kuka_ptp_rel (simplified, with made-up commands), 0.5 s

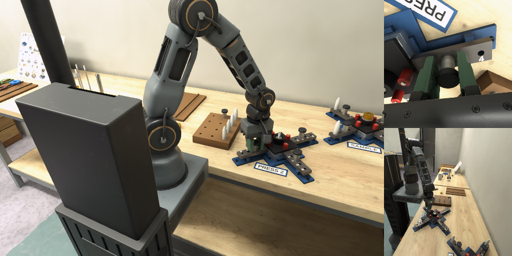R joints 43 16 131 -1 34 98, 304 -227 918, -2 0 -100, -66 76 1, 27. Torso joints 514. Base. Camera -430 -374 1465, 74 40 -54, 45 -89 -5

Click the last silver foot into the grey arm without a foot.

PTP_REL {A1 -0.09, A2 -1.47, A3 0.22, A4 -0.10, A5 0.90, A6 0.17}
GRIP(41.6)
